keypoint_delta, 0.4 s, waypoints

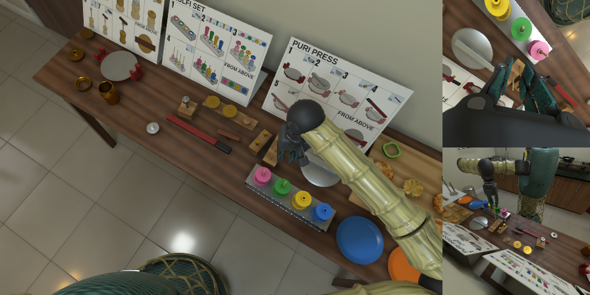R 189 844 324, 0 100 -1, -99 0 10, 24. Base. Camera 1043, -1 93 38, 100 1 0

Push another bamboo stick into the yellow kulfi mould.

R498511582500499502500499502 B500500500
